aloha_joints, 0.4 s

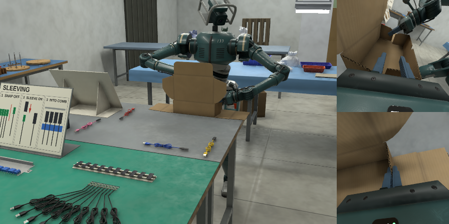R joints 73 39 -100 122 -152 80 94, 463 -123 853, 63 -2 -77, -3 -100 0, 2. L joints 48 54 -72 92 -31 50 -92, 436 104 878, 0 -97 -25, -99 -3 11, 37. Torso joints 374. Base. Camera 2350 581 1436, -88 -36 -31, -37 93 -2
[0.834, 0.937, -1.258, 1.609, -0.547, 0.869, -1.601, 0.34, 1.281, 0.687, -1.744, 2.121, -2.647, 1.400, 1.644, 0.02, 0.374, 0.000, 0.000, 0.000]

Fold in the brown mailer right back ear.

[0.819, 0.929, -1.262, 1.590, -0.549, 0.879, -1.623, 0.35, 1.263, 0.679, -1.753, 2.081, -2.641, 1.376, 1.634, 0.05, 0.372, 0.000, 0.000, 0.000]
